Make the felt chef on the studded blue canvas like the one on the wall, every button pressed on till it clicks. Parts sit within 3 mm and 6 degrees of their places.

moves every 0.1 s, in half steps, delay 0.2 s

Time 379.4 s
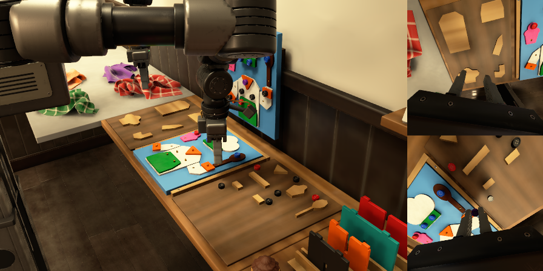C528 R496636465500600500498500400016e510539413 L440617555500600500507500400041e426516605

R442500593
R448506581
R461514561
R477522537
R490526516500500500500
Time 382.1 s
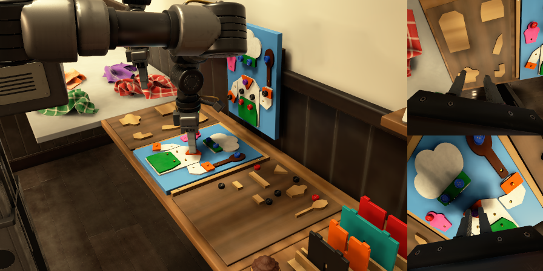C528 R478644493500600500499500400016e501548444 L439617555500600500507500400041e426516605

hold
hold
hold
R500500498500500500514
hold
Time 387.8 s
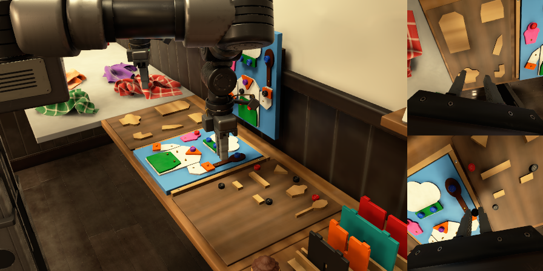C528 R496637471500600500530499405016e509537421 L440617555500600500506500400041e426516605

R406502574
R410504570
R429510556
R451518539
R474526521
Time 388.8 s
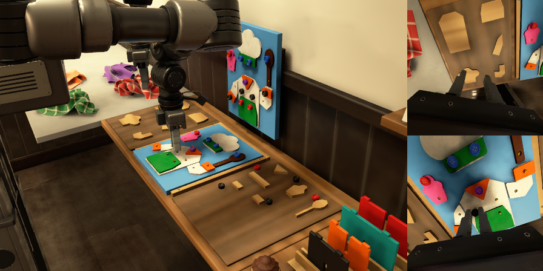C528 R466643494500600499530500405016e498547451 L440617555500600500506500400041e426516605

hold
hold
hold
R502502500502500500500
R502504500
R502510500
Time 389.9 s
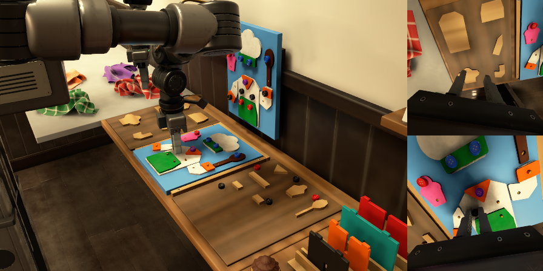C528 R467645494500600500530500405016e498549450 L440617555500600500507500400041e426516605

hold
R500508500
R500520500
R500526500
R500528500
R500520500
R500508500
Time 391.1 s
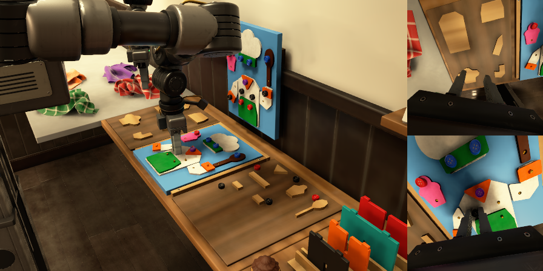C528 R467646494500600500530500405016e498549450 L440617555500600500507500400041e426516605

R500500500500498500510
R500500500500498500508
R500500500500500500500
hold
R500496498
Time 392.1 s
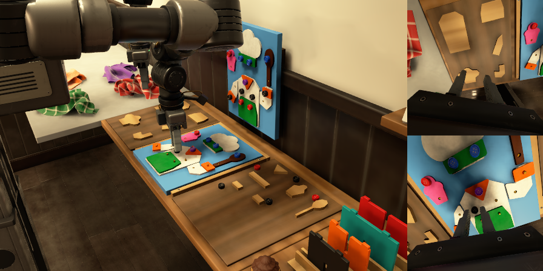C528 R467641494500600500530500405024e499546450 L440617555500600500507500400041e426516605

R562492415
R566506410
R566508408
R564508410500498500500
R562508413e514486400
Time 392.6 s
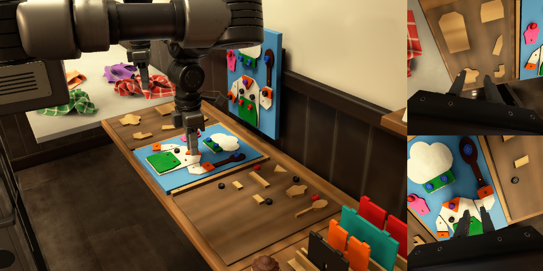C528 R481636476500600500530500405024e507540432 L440617555500600500506500400041e426516605

R560508417e508488406
R554510425
R537516447
R521522471
R508516492
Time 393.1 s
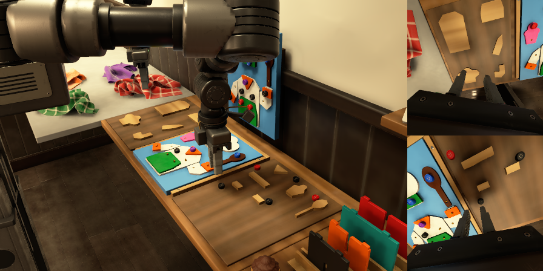C528 R495639456500600501531501405024e510538407 L440617555500600500507500400041e426516605

R502506500
hold
hold
hold
R500516500500500500506
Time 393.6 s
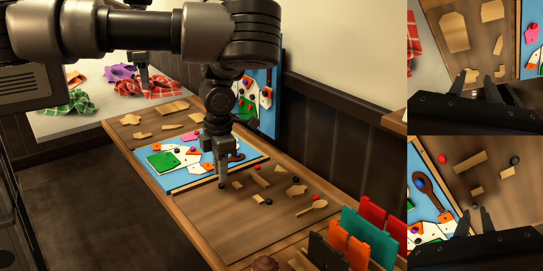C528 R497641454500600500531500405024e510540403 L440617555500600500507500400041e426516605

R500532500
R500540500
R500534500498500500500
R500522500
hold
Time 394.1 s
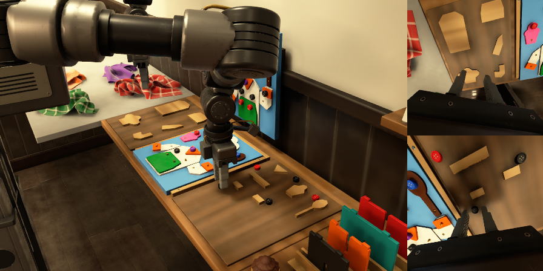C528 R497647454500600500531500405030e509544404 L440617555500600500507500400041e426516605

hold
hold
R498500500500500500471
hold
hold
R500500500
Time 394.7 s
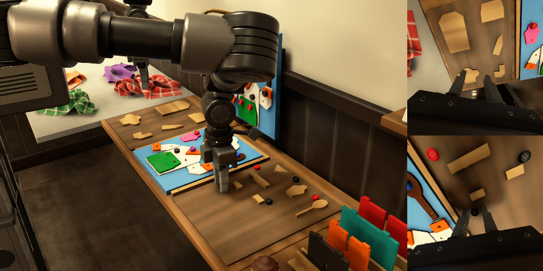C528 R497649454500600499531500405030e509546405 L440617555500600500507500400041e426516605

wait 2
R500486500
R500462500
R490442512
R473436535
R449452561e504468566
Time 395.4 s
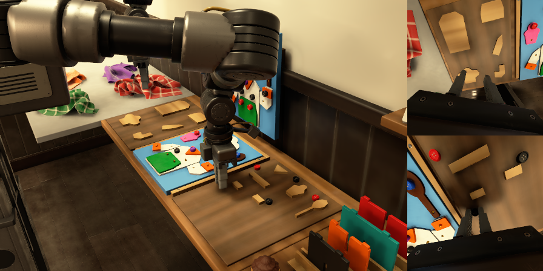C528 R497646454500600500531500405016e509544405 L440617555500600500507500400041e426516605

R434476584e496490598
R426498594e489510612
R422506596e481516616
R432510584502500500500
R449514563
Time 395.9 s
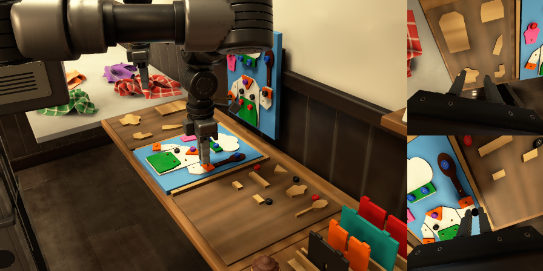C528 R487637466500600500531500405016e509539421 L440617555500600500507500400041e426516605

R467522537
R484528516
R494524504
R500514502
hold
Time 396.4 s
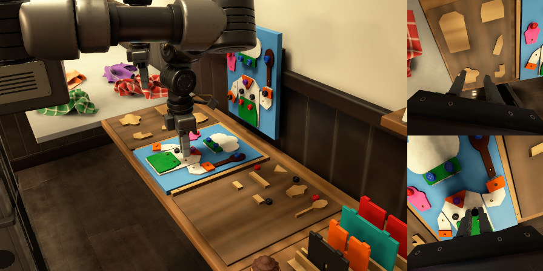C528 R473641482500600500531500405016e504544438 L440617555500600500506500400041e426516605

R500500500
hold
hold
hold
R500502498
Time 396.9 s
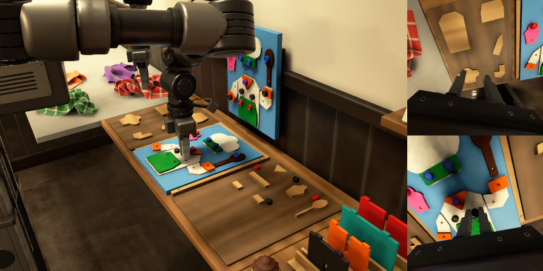C528 R473643483500600500531500405016e504546438 L440617555500600500507500400041e426516605

R498504498
R498510498
R498514500
R500512500
hold
hold
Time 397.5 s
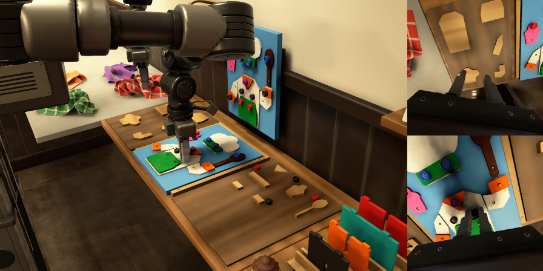C528 R473645483500600500531500405016e504547438 L440617555500600500507500400041e426516605

R502516498
R500524498
R500526498
R500524498
R500512498
R500502498
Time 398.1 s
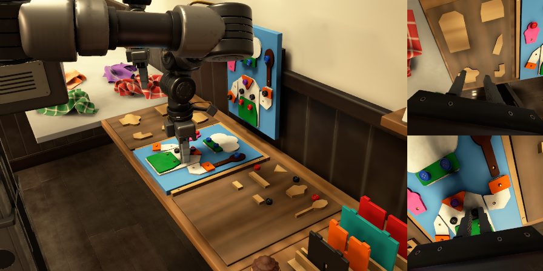C528 R473645483501600501531500405016e503548438 L439617555500600500506500400041e426516605

R500500498
R500500498498500500500
hold
hold
hold
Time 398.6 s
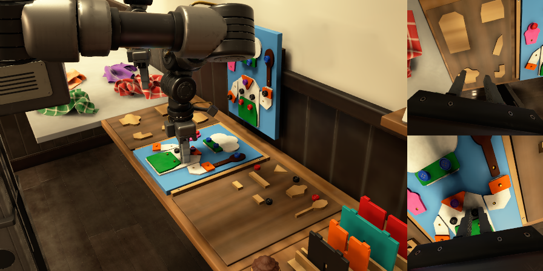C528 R473645483500600500531500405016e504548438 L440617555500600500507500400041e426516605

R500500498500500500513
hold
hold
hold
R500488500
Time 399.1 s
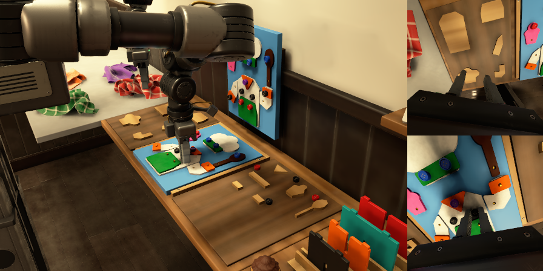C528 R473645482500600500531500405024e504548438 L440617555500600500507500400041e426516605

R500466502
R514450500500512500500
R534448493500534500500
R554464487500554500500
R566484484500566500500e513484460
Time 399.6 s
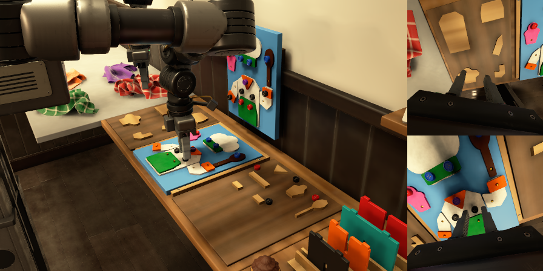C528 R474640483500600500529500404029e504544438 L440617555500600500507500400041e426516605

R572500484500570500500e511494460
R574506486500572500500
R570506486500572500500
R570506486500572500500
R570504484500572500500
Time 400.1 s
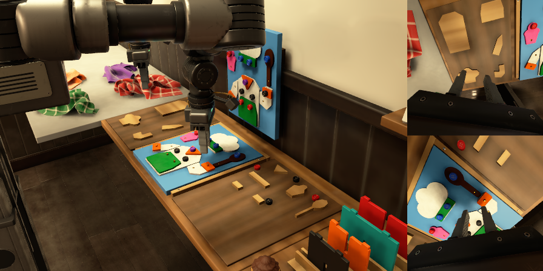C528 R489636479500600500476500403029e507541428 L440617555500600500507500400041e426516605

R572504484500572500500
R572506484500570500500
R572506484500570498500
R570506486500570498500
R566504488500568500500
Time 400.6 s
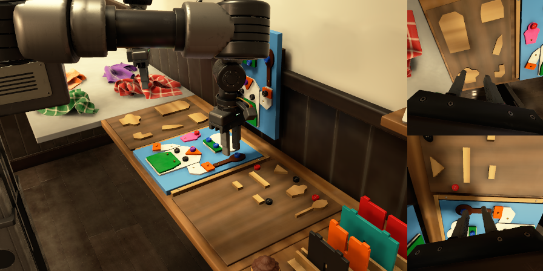C528 R507637476500600500425500434029e508543421 L440617555500600500507500400041e426516605

R554510489500554500500e500506502
R536520491500536500500
R518522496500518498500
hold
hold
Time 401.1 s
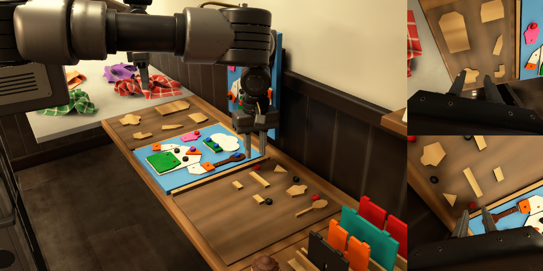C528 R521640473499600500402499478029e508546420 L440617555500600500507500400041e426516605

hold
hold
R500500500
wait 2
R500516500
R500532500
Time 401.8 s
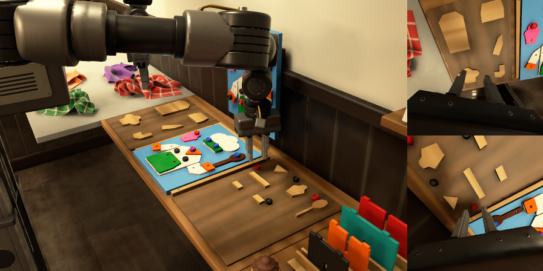C528 R522641473500600500402500481029e508547420 L440617555500600500507500400041e426516605

R500540500
R500534502
R500520502
R498508500
hold
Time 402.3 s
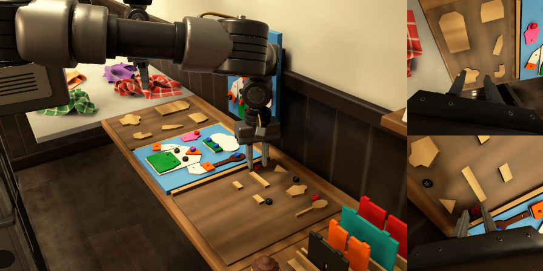C528 R522648473500600499402500481029e507551422 L440617555500600500507500400041e426516605

R500500498
hold
R500500500500500502471
R500500500
hold
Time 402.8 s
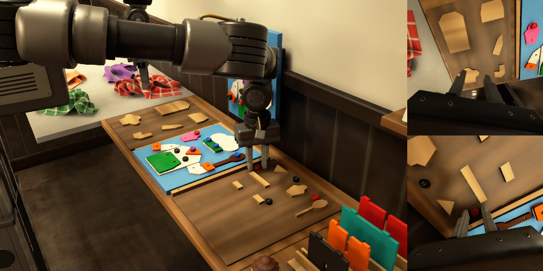C528 R522649473500600500402500481029e507552422 L440617555500600500507500400041e426516605

hold
hold
hold
R500488500
R500468500
R490444502
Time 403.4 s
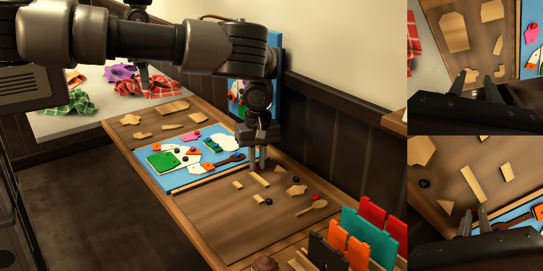C528 R522649473499600500402499481016e507552422 L440617555500600500507500400041e426516605

R470430509500498500500e508452488
R444438515500494500500e508446502
R415464524500492500500e502466512
R397492528498490500500e497492528
R391500533500488500500e495486538
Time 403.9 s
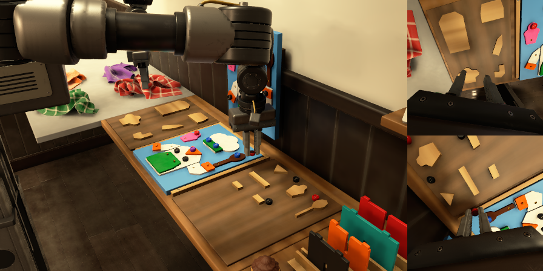C528 R517637475500600500402500479016e509543420 L440617555500600500506500400041e426516605

R391504529500488502500e493488546
R391502529500488502500
R391502529500490502500
R391502531500490500500e480496572
R393502530500490500500e476490579
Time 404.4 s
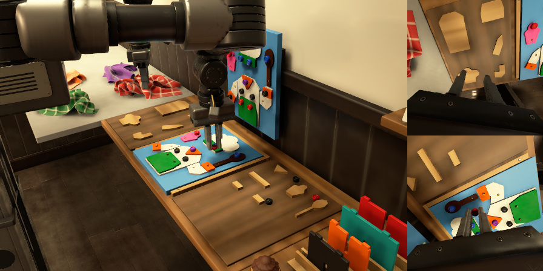C528 R491636482500600500405500470016e507541430 L440617555500600500507500400041e426516605

R395502528500488500500e470498581
R409508524500490502500
R434514518
R462522511500496500500
R482526504
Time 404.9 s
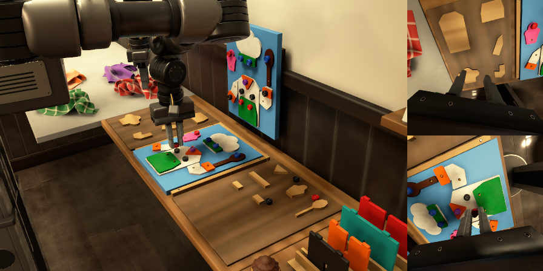C528 R465637488500600500408500462016e501542447 L440617555500600500507500400041e426516605

R494522500
hold
hold
R500500500
hold
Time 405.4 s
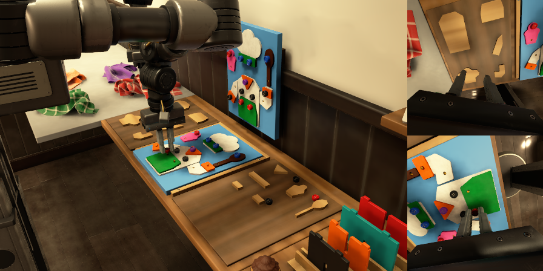C528 R460641490500600500408500460016e498546451 L440617555500600500506500400041e426516605

hold
R500502500
R500506500
R500512500
R500514500
R500510500
hold
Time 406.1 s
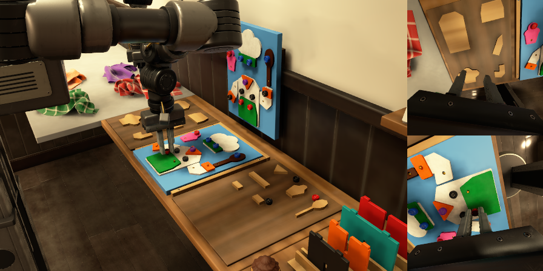C528 R460643490500600500408500460016e498547451 L440617555500600500507500400041e426516605

hold
R500516498
R500526498
R500528498
R500524498
R500512498
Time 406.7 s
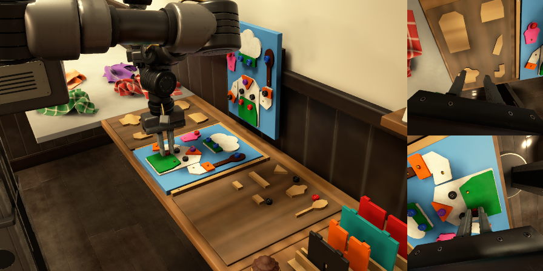C528 R460644490500600500408500460016e498548451 L440617555500600500506500400041e426516605

R500502498
R500500498
hold
hold
hold
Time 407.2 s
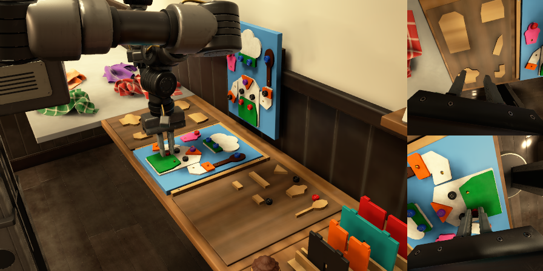C528 R460644490500600500408500460016e498549451 L440617555500600500507500400041e426516605

hold
R500500498500500502510
R500500498500500502508
hold
hold
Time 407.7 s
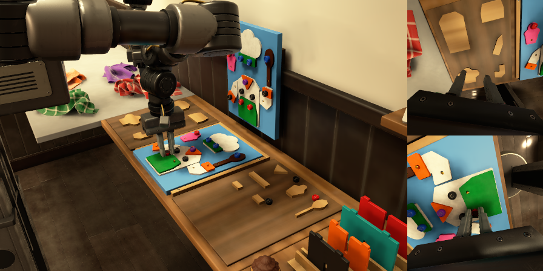C528 R460644490500600500408500460016e498549451 L440617555500600500507500400041e426516605

R500494502
R500486502
R500480500
R500480500
R500486500
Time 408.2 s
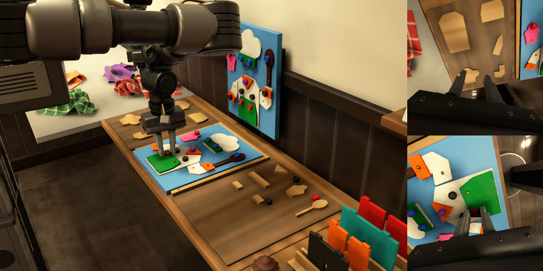C528 R460644490499600500408499460024e498548450 L440617555500600500507500400041e426516605

hold
hold
hold
R500500500500500500477
hold
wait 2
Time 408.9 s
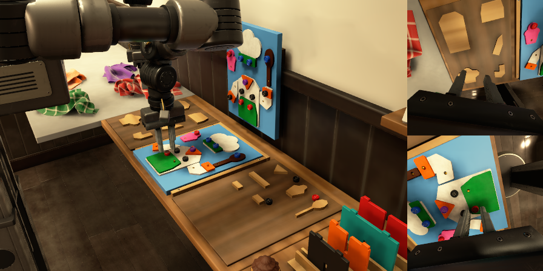C528 R460640490499600500408499460024e499546450 L440617555500600500507500400041e426516605

hold
hold
R500502500
R500504500
R500508500
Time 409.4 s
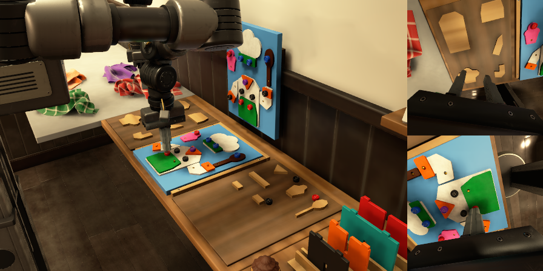C528 R460640490499600500408500460000e499546450 L440617555500600500507500400041e426516605

R500510500
R500508498
hold
hold
R500500500
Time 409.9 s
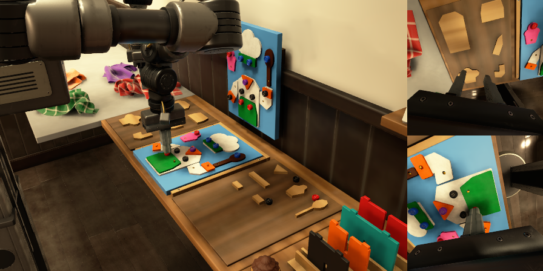C528 R460642490499600500408499460000e498547450 L440617555500600500507500400041e426516605

hold
R500504500
R498520500
R498538500e492522506
R500542500e492522506
R500538500e494524502
R500522500
R500508500
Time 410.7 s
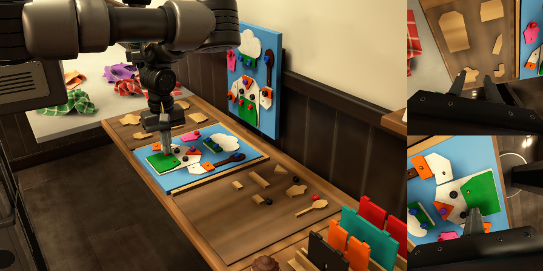C528 R460642490501600501408501460000e498547451 L439616555500600500506500400041e426516605

R498504500
R498504500500500500500
hold
hold
hold
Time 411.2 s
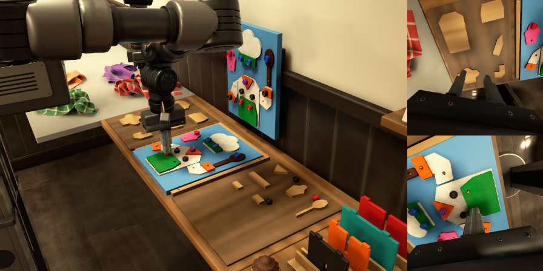C528 R460642490499600500408499460000e498547451 L440617555500600500507500400041e426516605

R500480500500500500529
R504458496
R534448481500498500500
R565458462
R591478446500496502500
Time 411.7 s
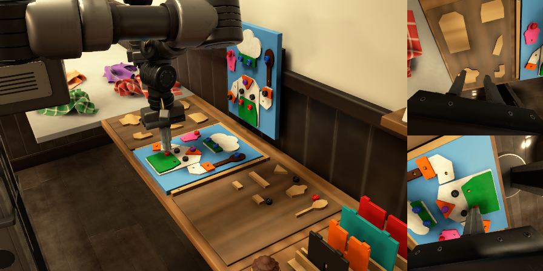C528 R461639490500600500408500460000e499544451 L440617555500600500507500400041e426516605

R601496440
R607506438500496500500
R607508440e522486409
R603506442500496500500e516486416
R603506440e512490418
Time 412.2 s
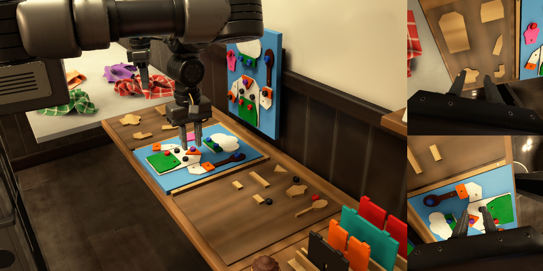C528 R481634478499600500409499458029e507537430 L440617555500600500507500400041e426516605

R603506440500496500500e506490426
R605508438e505492438
R605508440500498498500e503494448
R605510440500498498500e501498454
R605504442500496498500
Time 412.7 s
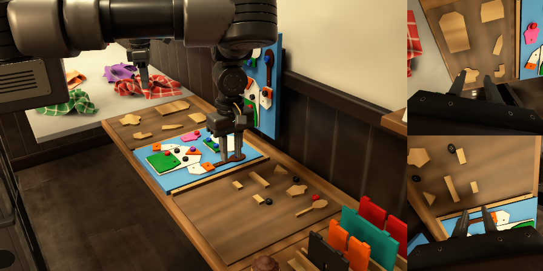C528 R507635464499600500411499455029e510534412 L440616555500600500506500400041e426516605

R605504440
R603508440500496500500
R603508440
R601508442500496498500
R591508448
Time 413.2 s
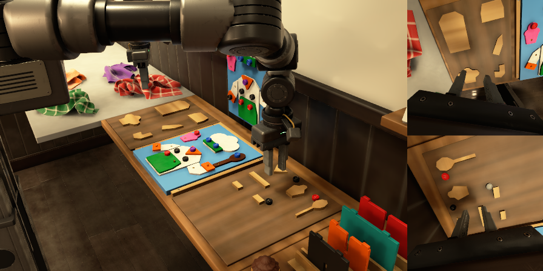C528 R533637449499600500412499453029e510534403 L440617555500600500507500400041e426516605

R565516464500498498500
R538522479
R514518492
hold
hold
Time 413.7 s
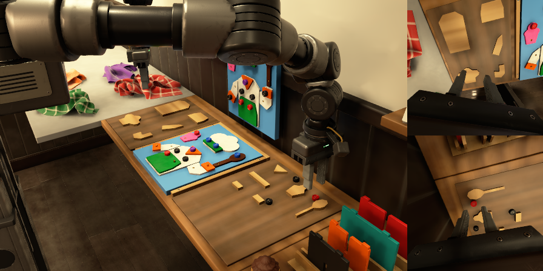C528 R552640438499600500413499451029e510539406 L440617555500600500507500400041e426516605

hold
hold
R500516500
R500530502500498500500
R500540500
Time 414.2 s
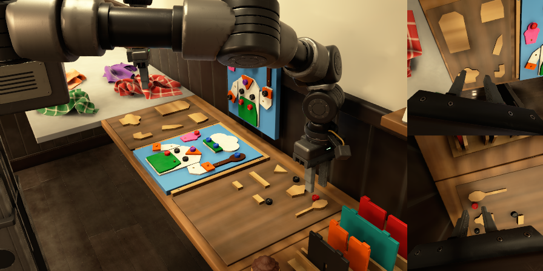C528 R552641438500600500413500451029e510539406 L440617555500600500506500400041e426516605

R500534500
R500522500
hold
hold
hold
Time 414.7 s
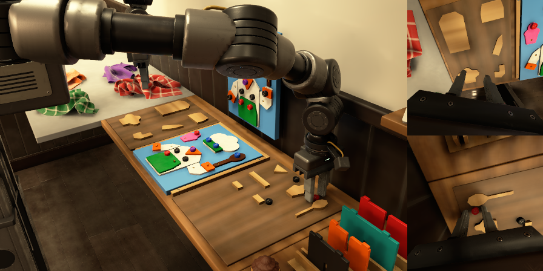C528 R552649438500600500413500450029e509545409 L440617555500600500507500400041e426516605

hold
R500500500500500500471
hold
hold
hold
hold
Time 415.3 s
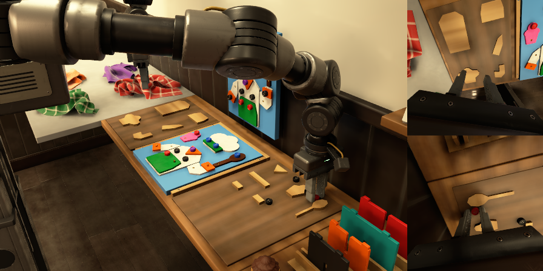C528 R552649438500600500413500450016e509545409 L440617555500600500507500400041e426516605

hold
R500496500
R500474500
R496450502
R476434513
R449434525
R419454540
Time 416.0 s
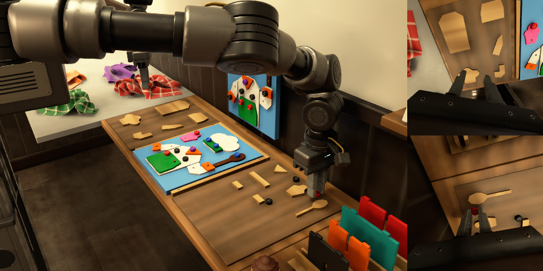C528 R552644438500600500413500450016e510542407 L440617555500600500507500400041e426516605

R401482548
R391500553
R389502555
R389502555
R389502555
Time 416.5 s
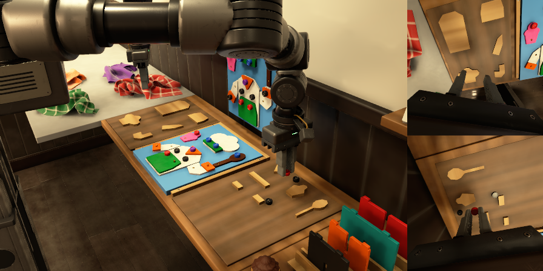C528 R533635447501600500413500450016e510535400 L440617555500600500507500400041e426516605

R389502555
R389502557
R389502555e499512558
R391502555e498510568
R391502555
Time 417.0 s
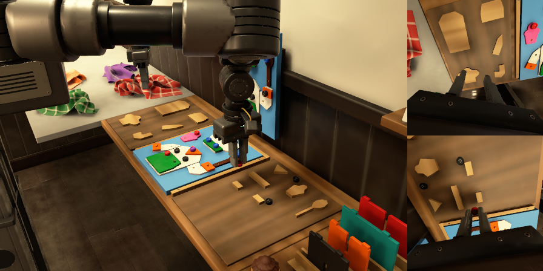C528 R509636459500600500413500450016e510538408 L440617555500600500507500400041e426516605

R389502557
R391500557e482516594
R395502552e476496605
R415508542e476492591
R441516529
